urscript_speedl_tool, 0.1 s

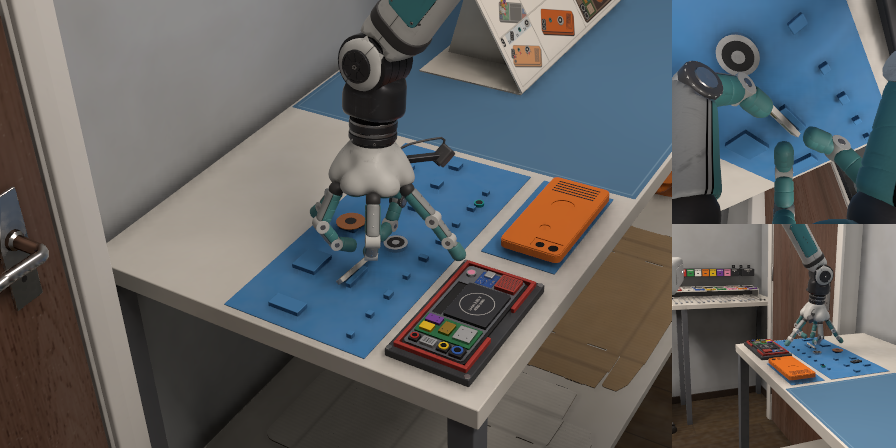R -11 842 1167, -8 98 -16, -56 -17 -81, 36, tips 0 -28 132, 110 -35 131, 15 21 131, -15 20 131, -107 -35 134. Base. Camera 874, -4 57 82, 100 6 0

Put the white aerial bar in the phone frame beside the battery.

speedl(in_tool([-0.013, -0.007, 0.009, -0.01, 0.13, -0.15]), a=5)
rq_move(188)
set_thumb([0.000, 0.036, 0.001])
set_index([0.000, 0.000, 0.000])
set_middle([0.000, 0.000, 0.000])
set_ring([0.000, 0.000, 0.000])
set_little([0.000, 0.000, 0.000])
set_base([0.000, 0.000, 0.00])
